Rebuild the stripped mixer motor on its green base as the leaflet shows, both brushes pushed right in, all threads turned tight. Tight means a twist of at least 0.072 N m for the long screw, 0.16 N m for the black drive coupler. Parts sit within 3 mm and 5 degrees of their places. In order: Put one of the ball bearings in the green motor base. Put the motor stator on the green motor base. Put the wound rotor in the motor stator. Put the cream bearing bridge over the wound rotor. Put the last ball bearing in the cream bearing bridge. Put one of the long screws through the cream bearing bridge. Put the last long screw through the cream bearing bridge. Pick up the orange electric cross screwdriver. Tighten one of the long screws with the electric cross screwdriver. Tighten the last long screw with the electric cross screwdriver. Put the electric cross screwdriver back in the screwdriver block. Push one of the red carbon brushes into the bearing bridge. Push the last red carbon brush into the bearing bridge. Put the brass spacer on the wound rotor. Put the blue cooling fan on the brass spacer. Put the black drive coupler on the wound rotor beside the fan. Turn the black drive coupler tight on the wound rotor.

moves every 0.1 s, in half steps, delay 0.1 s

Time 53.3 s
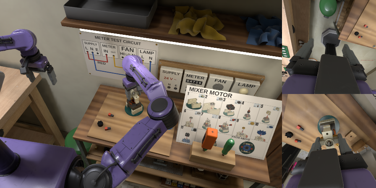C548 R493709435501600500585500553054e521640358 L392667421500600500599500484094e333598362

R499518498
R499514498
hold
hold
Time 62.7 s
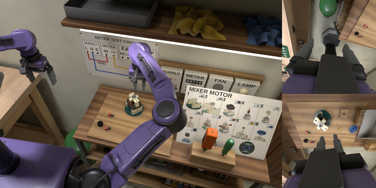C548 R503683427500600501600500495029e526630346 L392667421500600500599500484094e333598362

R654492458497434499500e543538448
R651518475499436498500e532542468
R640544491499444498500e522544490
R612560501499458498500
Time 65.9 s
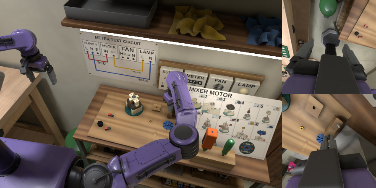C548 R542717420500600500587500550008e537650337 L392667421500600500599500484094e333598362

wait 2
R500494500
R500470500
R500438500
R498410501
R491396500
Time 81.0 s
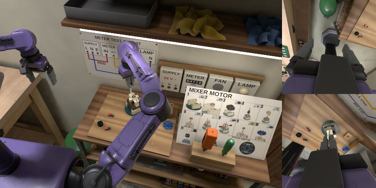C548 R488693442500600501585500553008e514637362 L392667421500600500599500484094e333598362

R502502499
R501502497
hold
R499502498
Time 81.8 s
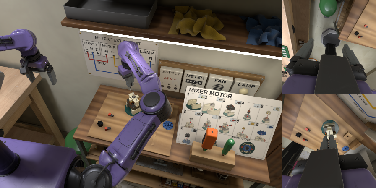C548 R488693442500600500585500553008e514637362 L392667421500600500599500484094e333598362

R502502505
hold
R507502501
R505502498
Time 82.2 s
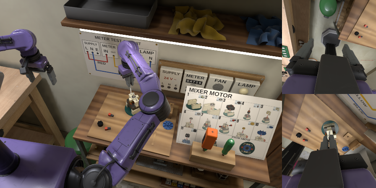C548 R488693443500600500585500553008e514637363 L392667421500600500599500484094e333598362

R507502495
R502502495
R500502496
R497502499
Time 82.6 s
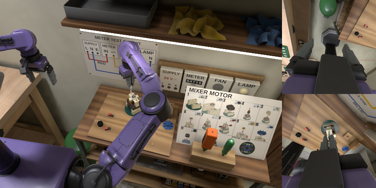C548 R488693442500600501585500553008e514637362 L392667421500600500599500484094e333598362

R496502502e498506505
R497504503e498508505
Re500508504
hold
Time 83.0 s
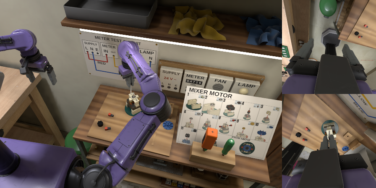C548 R488693442500600500585500553008e514637362 L392667421500600500599500484094e333598362

R501504502500500500500
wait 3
R498502501
hold
hold
R499502503
hold
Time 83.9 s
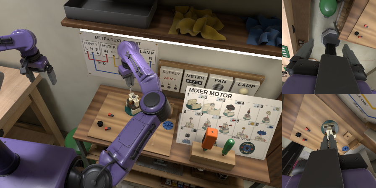C548 R488693442500600500585500553008e514637362 L392667421500600500599500484094e333598362

R501502502
R503502501
hold
R504502498
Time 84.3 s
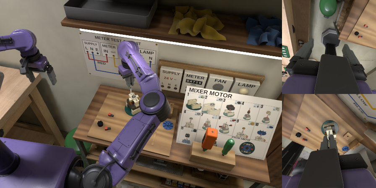C548 R488693442500600500585500553008e514637363 L392667421500600500599500484094e333598362

R501502497
R498502496
hold
R494502501
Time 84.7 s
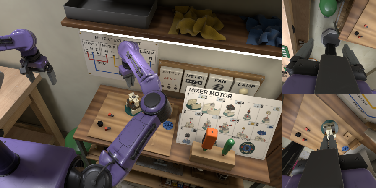C548 R488693442500600500585500553008e515637362 L392667421500600500599500484094e333598362

R495502502
R494502507
R499502507
R503502507
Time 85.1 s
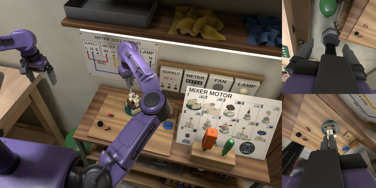C548 R487693442500600500585500553008e514637362 L392667421500600500599500484094e333598362

R506502504
R507502501
R504502498
R500502496
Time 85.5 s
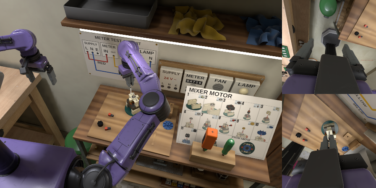C548 R488693443500600500585500553008e514637363 L392667421500600500599500484094e333598362

R498504496
hold
hold
hold
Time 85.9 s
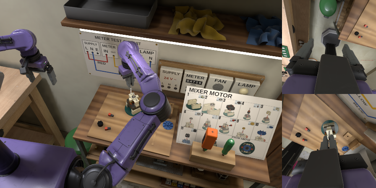C548 R488693442500600500585500553008e514637362 L392667421500600500599500484094e333598362

R500500500
R502496499
R501496497
R501498497
hold
R499502498
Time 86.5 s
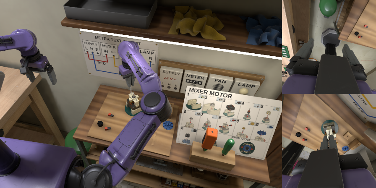C548 R488693442500600500585500553008e515637362 L392667421500600500599500484094e333598362

R500506500
R500508500
hold
hold
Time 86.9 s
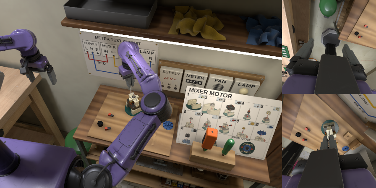C548 R488693442500600500585500553008e515637362 L392667421500600500599500484094e333598362

hold
R500522500
R499544503
R499568503e505530507
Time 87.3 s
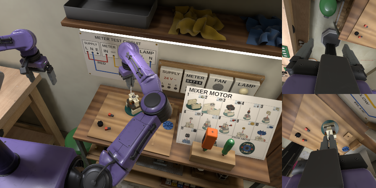C548 R488695442500600500585500553008e515638362 L392667421500600500599500484094e333598362

R499572503e507534506
R500560500e508530503
R501548497
R500528500
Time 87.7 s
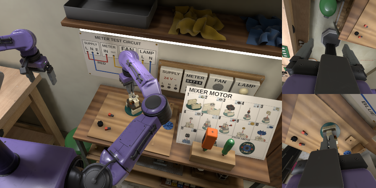C548 R488706442500600500585500553008e516642363 L392667421500600500599500484094e333598362

R500518500
hold
hold
hold
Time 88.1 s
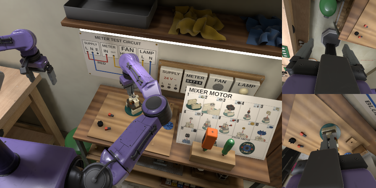C548 R488709442500600500585500553008e516644363 L392667421500600500599500484094e333598362

R500500500500500500540 L528514503504508498460
R500494500500500500540 L555530506510516498460
R503472497500502500540 L594552509518526496460e545510533
R509446492500502500516 L619566513522534495500
R530420474503508503500 L636576512525538491500
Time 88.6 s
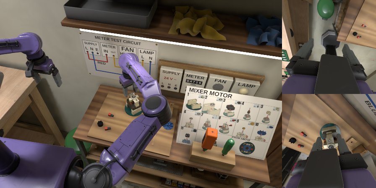C548 R488708442500600500585500553049e516644363 L399671422501600504597500477094e337598365

R550408456506514504500 L641580512526540489500
R575412432509520505500e573474409 L642580510527540486460e579532541
R592422416511526506500e582486389 L644580509526540484460
R605438406511528506500e585506375 L644582509523540483460
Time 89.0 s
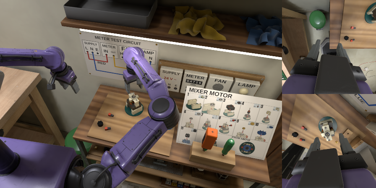C548 R495694436499600504588500547062e523637354 L422684424508598517590501456044e351602372

R610450401514530507500e578518369 L642584510523540483486
R611460401513530505500e568534367 L641586508521540482500
R612466398513532505500e557546366 L639588509521540482500
R614470397513532505500e544560371 L637590508520538480500
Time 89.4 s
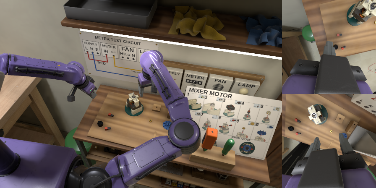C548 R513685420496599513595499531062e537640332 L446698425521594526577500437000e365611379

R614476397512532503500e533576376 L632594507520536480500
R617478398514532502500 L622596505515534480500
R617482398513532501500 L606594503514530483500
R619484397513532501500 L578582503510522487500e544584516
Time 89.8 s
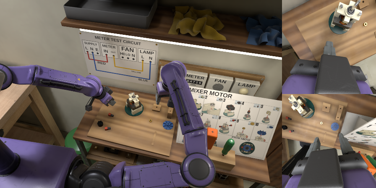C548 R532680402497597522599500513062e543652311 L468714427536589529562500422000e380625384

R616486396513532501500 L548564501507514490500e524568516
R618488396513532501500 L522538501e507542512
R618490396514532498500 L507518501e499520507
R615492399514532496500 Le501506502
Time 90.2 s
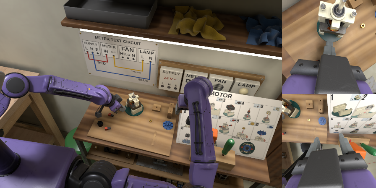C548 R552677385501595532600501495062e542666295 L479726427544585528554500416000e386638387

R608494407512530497500
R587496425509524496500
R564498446505518498500
R536500469
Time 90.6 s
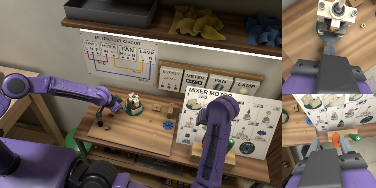C548 R570676369508592538598501478062e538675287 L479726427545585528553500415000e386639387

hold
hold
hold
hold
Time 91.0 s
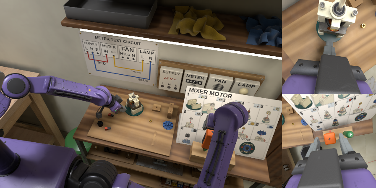C548 R574676365510592539597500474062e537677285 L479726427545585528553500416000e386639387

R501526502502500499500
R500556504e486538493
R500590504
R502602504
R501594502
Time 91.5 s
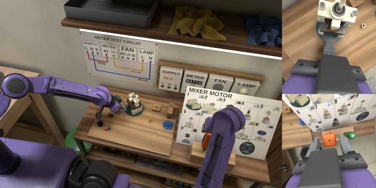C548 R575684366511591540596500474062e535682284 L479726427545585528553500416000e386638387

R500572500
R497542499
R497520499
hold
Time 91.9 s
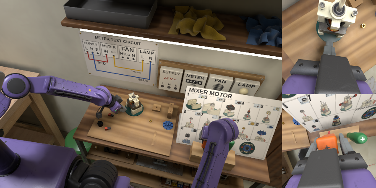C548 R575697366511591540597500474062e532689282 L479726427544585528553500415000e386638387

hold
hold
R500498500500500500460
R500498500500500500460
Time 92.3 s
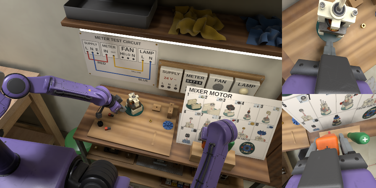C548 R575698366511591540597500474062e531689281 L479726427545585528553500416000e386639387

R500498500500500500460
R500498500500500500490
R500498500500500500490
R500498500500500500490
R500494500
R498470501e508490508
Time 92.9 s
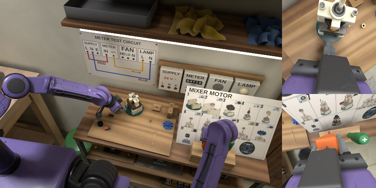C548 R575698366510591539597500474046e531689281 L479726427545585528553500415000e386639387

R497438499e516474512
R497408499e525456517
R495394502e529446520
R480402515
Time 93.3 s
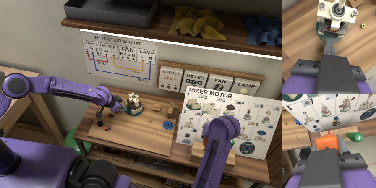C548 R575690366510591540596500474046e534686283 L479727427544585528553500416000e386638387

R460418533
R429438557
R403452578499498498500
R385464592
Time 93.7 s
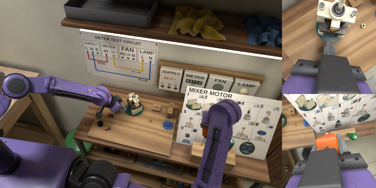C548 R569676371510591539596500474046e538676287 L479727427544585528553500415000e386638387

R379472597
R378478600
R378482600501498502500
R378484600
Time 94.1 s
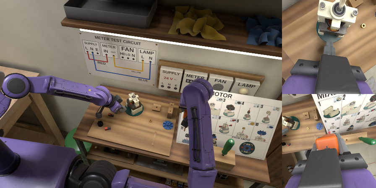C548 R550671387511592539597499474046e542666295 L479727427544585528554500416000e386638387

R377486598503496501500 L500500500
R377488598 L510508507
R378490600502496499500 L519516513e509538505
R378492600 L528522518e514556507
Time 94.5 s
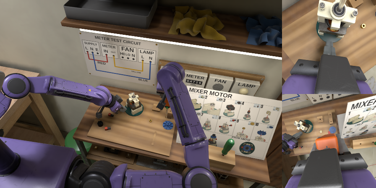C548 R530669404510592539597500476046e543652308 L480727427544585528553500415000e386639387

R379494602 L529522520e512556503
R383494597 L519518513e508544503
R392494587503498501500 L510512507e502530504
R412494569 L503510501502500499500e496522506
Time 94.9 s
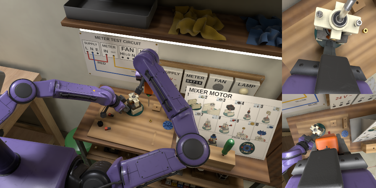C548 R509668421510592539597499477046e538638326 L484731430544585528553500415000e388648388

R437494550 L503510501
R467496530
hold
hold
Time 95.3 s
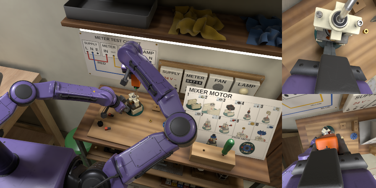C548 R496668431509591539597500477046e532632337 L484731430545585529554500416000e388651388

R503498503
hold
hold
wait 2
R504500505
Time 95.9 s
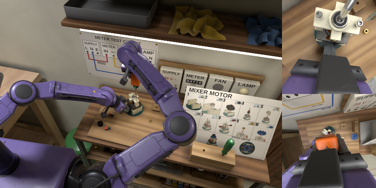C548 R496668431509591540597500477046e532632337 L484731430545585529554500416000e388651388

hold
hold
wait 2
R501504502
R501510502
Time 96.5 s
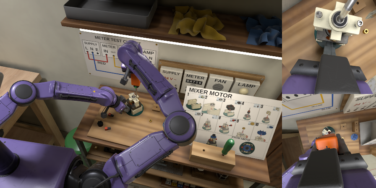C548 R497668432509591540597500477046e532632337 L484731430545585529554500416000e388651388

R501516502
R501520502
R500522500
R500522500 L503510501
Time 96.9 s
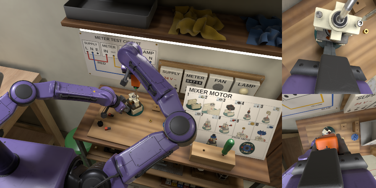C548 R497670432509591540597500477046e532633337 L484731430545585529554500416000e388651388

R501518502
hold
hold
hold
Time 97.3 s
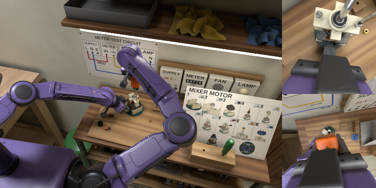C548 R496671431510591540597499478046e532633337 L484731430545585529554500416000e388651388

R504516505
hold
hold
hold
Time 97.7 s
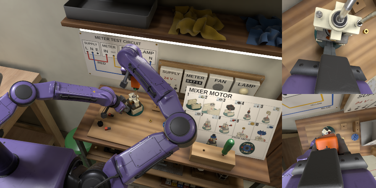C548 R496671431510591540597500478046e532633337 L484731430545585529554500416000e388651388

R502516505498500501500
hold
hold
R504516505
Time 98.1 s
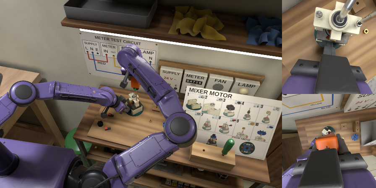C548 R496671431510591540597499478046e532633337 L484731430545585529554500416000e388651388

hold
hold
hold
hold
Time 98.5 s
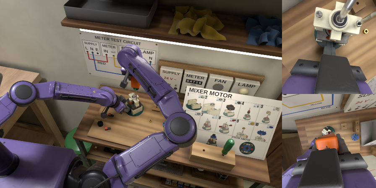C548 R496671431510591540597500478046e532633337 L484731430545585529554500416000e388651388

R504516505
hold
hold
hold
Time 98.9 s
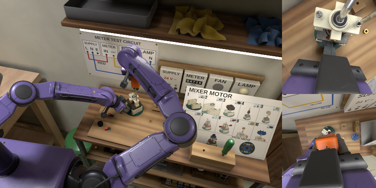C548 R496671431510591540597500478046e532633337 L484731430545585529554500416000e388651388

R502516505
hold
hold
R503516503
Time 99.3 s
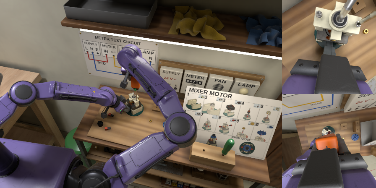C548 R496672431510591540597499478046e532633337 L484731430545585529554500416000e388651388

hold
hold
R504516505
hold
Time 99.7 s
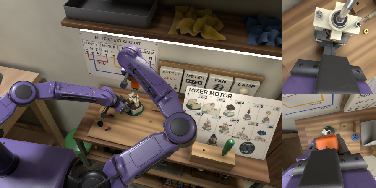C548 R496672431510591540597500478046e532633337 L484731430545585529554500416000e388651388

hold
hold
hold
hold
